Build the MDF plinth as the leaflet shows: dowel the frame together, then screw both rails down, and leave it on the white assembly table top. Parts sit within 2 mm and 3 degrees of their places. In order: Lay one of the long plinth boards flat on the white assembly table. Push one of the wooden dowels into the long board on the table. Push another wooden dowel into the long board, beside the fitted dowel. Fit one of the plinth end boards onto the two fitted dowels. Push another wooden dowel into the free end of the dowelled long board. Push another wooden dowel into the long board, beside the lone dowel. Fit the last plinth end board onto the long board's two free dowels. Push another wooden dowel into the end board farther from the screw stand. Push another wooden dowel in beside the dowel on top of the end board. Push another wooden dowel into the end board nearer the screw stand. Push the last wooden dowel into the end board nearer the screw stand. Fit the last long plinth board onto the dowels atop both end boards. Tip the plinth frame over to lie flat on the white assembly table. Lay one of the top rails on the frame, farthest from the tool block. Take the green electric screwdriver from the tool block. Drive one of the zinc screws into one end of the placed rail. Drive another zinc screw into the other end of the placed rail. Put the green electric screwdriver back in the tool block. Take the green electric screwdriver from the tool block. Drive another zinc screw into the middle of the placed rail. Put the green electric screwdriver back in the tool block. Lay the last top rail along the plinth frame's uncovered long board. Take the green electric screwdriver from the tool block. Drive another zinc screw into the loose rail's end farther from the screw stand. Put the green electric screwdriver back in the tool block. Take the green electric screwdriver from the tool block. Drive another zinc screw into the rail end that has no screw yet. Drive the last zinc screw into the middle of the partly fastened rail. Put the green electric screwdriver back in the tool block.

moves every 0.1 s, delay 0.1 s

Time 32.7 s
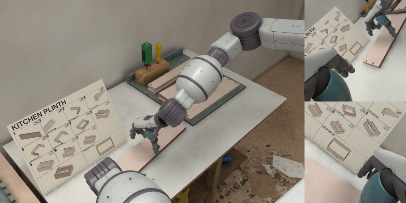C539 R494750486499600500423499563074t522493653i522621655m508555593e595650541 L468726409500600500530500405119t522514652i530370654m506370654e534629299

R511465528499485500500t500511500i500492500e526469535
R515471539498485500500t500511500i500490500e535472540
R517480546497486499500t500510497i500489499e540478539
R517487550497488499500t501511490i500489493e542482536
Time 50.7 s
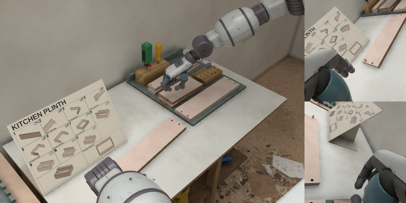C539 R528740564492600502403492476005t524540633i527576635m508554593e654632580 L468726409500600500530500405119t522514652i530370654m506370654e534629299

R537499539e541508507
R538501540e540508505
R537499540e538507503
R537500540e536507502
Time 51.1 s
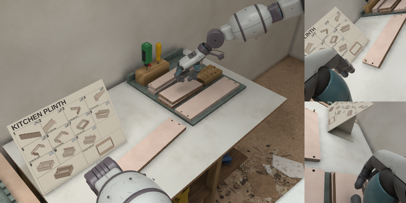C539 R545739581492600502403492476005t524540633i527576635m508554593e672635583 L468725409500600500530500405119t522514652i530370654m506370654e534629298

R537502540e533507501
R538502540e531506500
R537499540e528504499
R537501540e525504498
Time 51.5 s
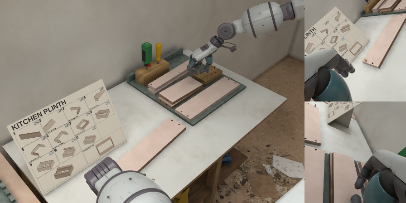C539 R562739599492600502403492476005t524540633i527576635m508554593e688638583 L468725409500600500530500405119t522514652i530370654m506370654e534629298

R537503540e522504498
R536503540e519503498
R537505540e516504498
R536506539e513504498
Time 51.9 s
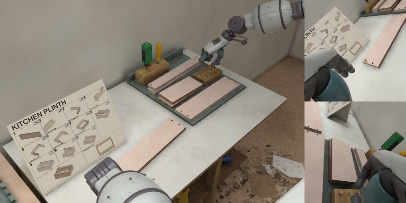C539 R578740615492600502403492475005t524540633i527576635m508554593e698639582 L468726409500600500530500405119t522514652i530370654m506370654e534629299

R534511536e509506498
R528516530e502509499
R516519518
R505518506
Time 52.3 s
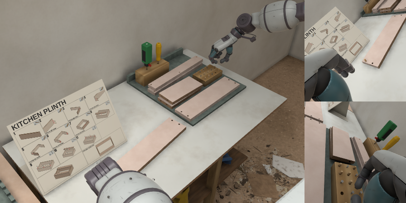C539 R592745630492600501403492476005t524540633i527576635m508554593e702642581 L468725409500600500530500405119t522514652i530370654m506370654e534629299

R500512500
hold
hold
hold
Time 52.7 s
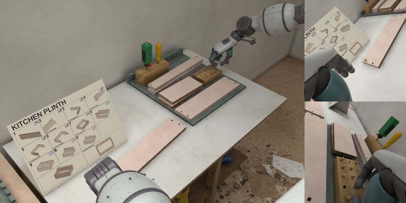C539 R592749630492600502403493476005t524540633i527576635m508554593e700645580 L468725409500600500530500405119t522514652i530370654m506370654e534629299

hold
hold
R501507500499500499500
R501514499499500498500
R501516498
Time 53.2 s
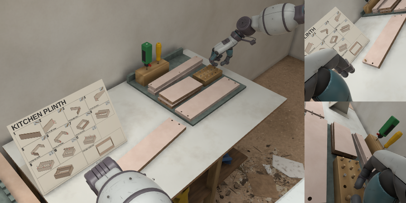C539 R593750630492600501403493476005t524540633i527576635m508554593e700645580 L468725409500600500530500405119t522514652i530370654m506370654e534629299

R500513499500500501500
R500511500
R501510500
R500505500
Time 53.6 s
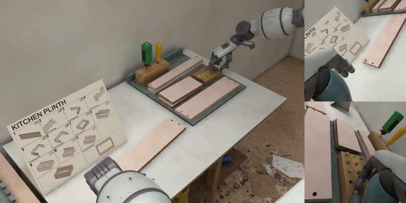C539 R593756630493600501403493476005t524540633i527576635m508554593e698649580 L468726409500600500530500405119t522514652i530370654m506370654e534629299

hold
hold
R500503500
Rt500499501
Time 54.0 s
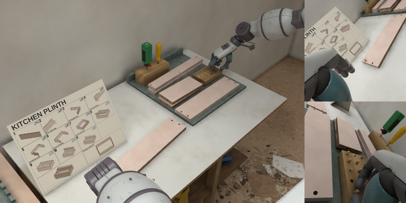C539 R593757630493600501403493476005t524540633i527576635m508554593e698649580 L468726409500600500530500405119t522514652i530370654m506370654e534629299

Rt500503500i500496500
Ri500495500
Rt500504500
Rt500503501i501495501
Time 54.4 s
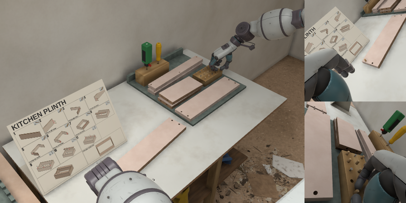C539 R593757630493600501403493476002t524542633i527573635m508554593e698649580 L468726409500600500530500405119t522514652i530370654m506370654e534629299

Rt500503501
R501503500i501496501
Rt500500499i500499499
Rt500502498i500497498m500500497
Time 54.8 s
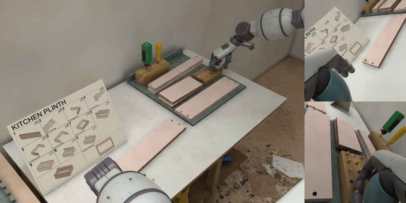C539 R593757630492600501403493476000t524545633i528570636m508554593e698649580 L468726409500600500530500405119t522514652i530370654m506370654e534629299

Rt501505497i501495497m500499496
hold
R501503500t501506498i501495498m500500496
Rm500500496
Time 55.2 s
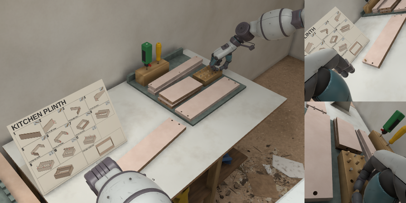C539 R593757630492600501403493476000t524545632i528568634m509554590e698649580 L468726409500600500530500405119t522514652i530370654m506370654e534629299

Rm500500496
Rm500500496
hold
R501500500m500500496
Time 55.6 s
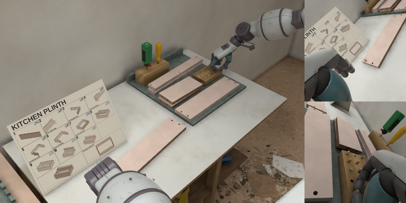C539 R593757630492600501403493476000t524545632i528568634m509554585e698649580 L468726409500600500530500405119t522514652i530370654m506370654e534629299

R501495500
R500490501i501494498m500501497
R500488500
R499486499
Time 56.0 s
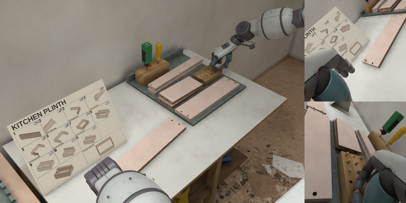C539 R593755630492600501403493476000t524546632i528568635m509554581e699648580 L468725409500600500530500405119t522514652i530370654m506370654e534629299

R498481498t502506498m500501498
R488480488
R477484474e499489502
R467488464499499500500e493491502
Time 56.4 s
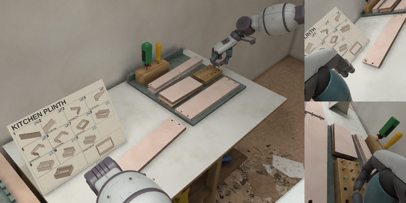C539 R591748628492600501403493476000t524545633i528568635m509556579e701645580 L468725409500600500530500405119t522514652i530370654m506370654e534629299

R464490461e490494502
R463494459499500501500e487496502
R463495459e484496502
R463496459e480497502
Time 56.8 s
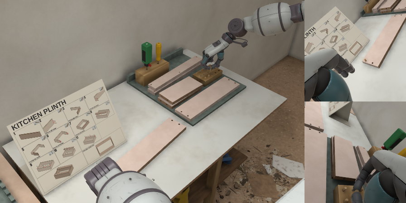C539 R575743611492600500403492476000t524545633i528568635m509556578e697642581 L468726409500600500530500405119t522514652i530370654m506370654e534629298

R463497459500499501500e479497501
R463498458e475497501
R463498459e472496501
R464499459e469495500
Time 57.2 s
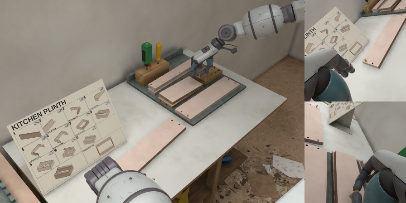C539 R559742594491600500404491475000t524545633i528568635m509556578e687640582 L468725409500600500530500405119t522514652i530370654m506370654e534629299

R464498458499499500500e467494499
R463497459e464493498
R464500458e462494496
R463499458499499500500e460493495
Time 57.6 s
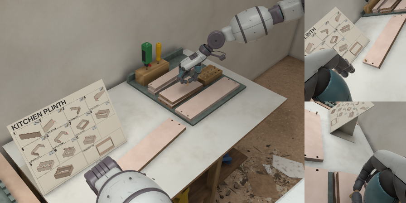C539 R543741576491600499404491474000t524545633i528568635m509556578e672637582 L468725409500600500530500405119t522514652i530370654m506370654e534629299

R463497458e458492493
R465501457499499499500e457494490
R465498457500498499500e457493488
R466500456500498498500e456494486
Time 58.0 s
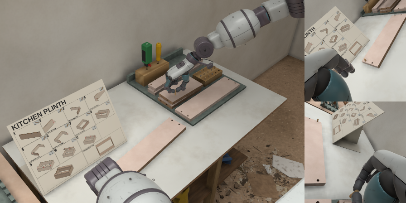C539 R526741558492600497404492473000t524545633i528568635m509556578e654634580 L468726409500600500530500405119t522514652i530370654m506370654e534629299

R469504455499498498500e456497485
R469501454500498499500
R471501453500499498500
R473503451500499498500e460496479
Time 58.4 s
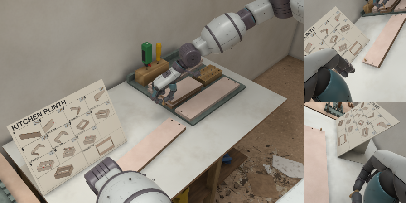C539 R512741538495600497405494470000t524545633i528568635m509556578e635632573 L468726409500600500530500405119t522514652i530370654m506370654e534629298

R475503451e461496477
R476503451e464498477
R477503450e467503477
R479506449501501500500e469509477
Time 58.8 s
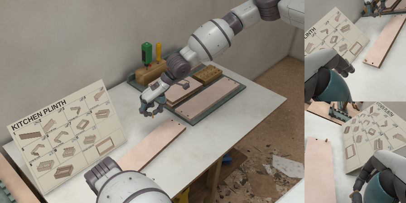C539 R500742517497600497405496469000t524545633i528568635m509556578e617631564 L468725409500600500530500405119t522514652i530370654m506370654e534629299

R478503450e472512476
R478503450501501501500e474515475
R478505450501502502500e475518474
R479506448501502502500e475519472
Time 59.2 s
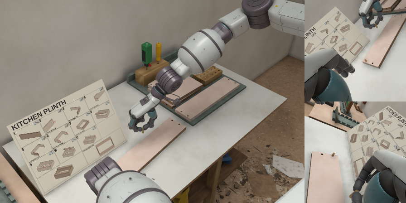C539 R490744495497600498405497470000t524545633i528568635m509556578e604635554 L468725409500600500530500405119t522514652i530370654m506370654e534629299

R479506449501502502500e475519470
R479505450502502502500e476519468
R480509449e476520465
R481511452501501502500e478520464
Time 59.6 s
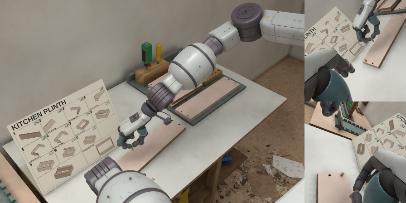C539 R480747473495600499404495473000t524545633i528568635m509556578e593643540 L468726409500600500530500405119t522514652i530370654m506370654e534629299

R483514456501502503500e481521465
R489517471e488520474
R496520488501500501500
R499514500
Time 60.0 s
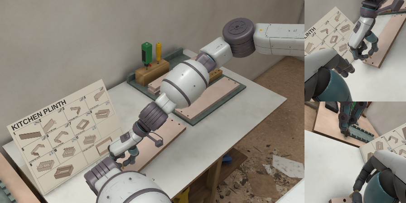C539 R473753455494600501403494475000t524545633i528568635m509556578e584651526 L468726409500600500530500405119t522514652i530370654m506370654e534629299

hold
R501501501
hold
hold
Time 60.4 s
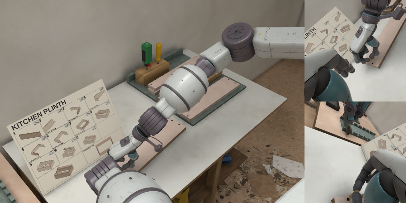C539 R472756455493600501403493475000t524545633i528568635m509556578e584654525 L468725409500600500530500405119t522514652i530370654m506370654e534629299

hold
R500503501
R500506501
R500507501
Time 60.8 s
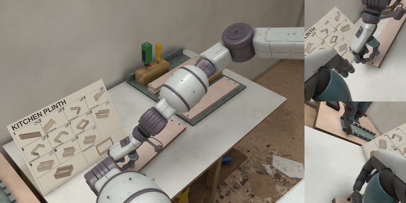C539 R472756455493600501403493475000t524545633i528568635m509556578e584654525 L468726409500600500530500405119t522514652i530370654m506370654e534629299

R500507501
R499506501
R498505501
R497503501
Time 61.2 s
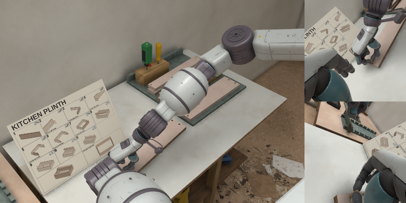C539 R472760455493600501403494475000t524545633i528568635m509556578e584656524 L468726409500600500530500405119t522514652i530370654m506370654e534629299

R498503501
R499502500
R500502500
R501502500
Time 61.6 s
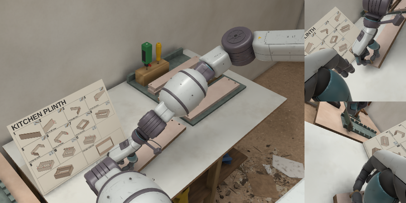C539 R472761456493600501403494475000t524545633i528568635m509556578e584657523 L468726409500600500530500405119t522514652i530370654m506370654e534629299

R501503500
hold
hold
hold
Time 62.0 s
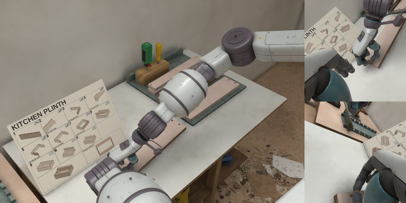C539 R472761456493600501403493475000t524546633i528568635m509556578e584658523 L468726409500600500530500405119t522514652i530370654m506370654e534629299

R500501500t502505498i500496498
R500500500t501502499i500499499
Rt500499500i500501500
R500499500
R499497500t500499500
R499495500t500499500i500501500
R499490500t500497500i500503500
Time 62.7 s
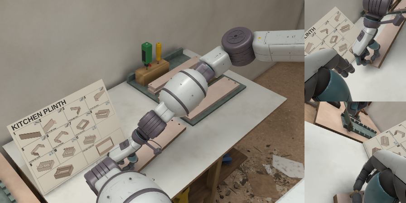C539 R472761456493600501403493475000t524544633i528570635m509556578e584658523 L468726409500600500530500405119t522514652i530370654m506370654e534629299

R498487500t500494500i499506500m500499504e498489502
R494490497t500496500m500499507e495491496
R490497495t500499500i499504500m500500507e493497489
R491505495m500500508e494502489
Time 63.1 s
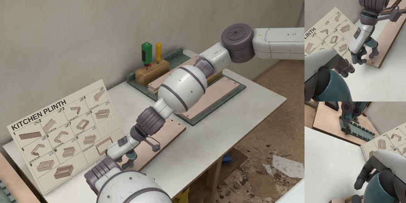C539 R470756455493600501403493475005t524539633i527575635m509555583e583654523 L468725409500600500530500405119t522514652i530370654m506370654e534629299

R494507498m500500507
R498510499m500499506
R500510500t500500501m500500504
R500513500
